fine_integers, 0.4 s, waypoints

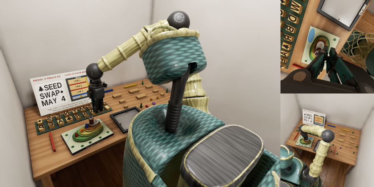R 535 65 191, -1 1 -100, -99 -15 1, 7. Base. Camera -219 348 740, 69 -54 -49, -59 -80 5
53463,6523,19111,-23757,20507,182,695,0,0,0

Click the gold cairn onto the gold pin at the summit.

56618,5546,13904,-22968,21448,57,0,-13,5,-5
